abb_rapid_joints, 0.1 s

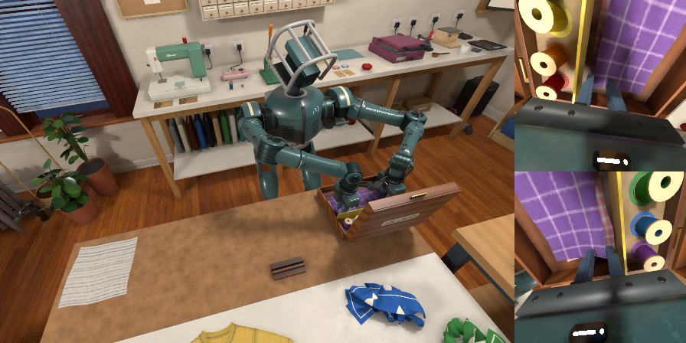R joints 104 0 -112 78 -71 72 -18, 459 60 45, 0 0 -100, 100 1 0, 24. L joints 84 53 -85 103 86 -91 -40, 460 251 45, 0 1 -100, -100 -1 0, 24. Torso joints 245. Base. Camera 979 -374 864, -71 13 -69, 24 97 -6
T_ROB_R: MoveAbsJ [103.8,-0.4,-111.9,77.5,-71.1,72.3,-18.2], vmax, fine, tool0;
T_ROB_R: g_MoveTo 24.0;
T_ROB_L: MoveAbsJ [83.7,53.1,-84.9,103.0,86.0,-91.4,-40.0], vmax, fine, tool0;
T_ROB_L: g_MoveTo 24.1;
Set_torso [245.4];
Set_base [0.0,0.0,0.0];

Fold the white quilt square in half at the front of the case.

T_ROB_R: MoveAbsJ [105.1,-0.1,-110.9,77.6,-70.2,73.6,-18.4], vmax, fine, tool0;
T_ROB_L: MoveAbsJ [84.9,53.0,-84.1,103.0,87.0,-93.0,-39.9], vmax, fine, tool0;
Set_base [0.0,-0.2,0.0];
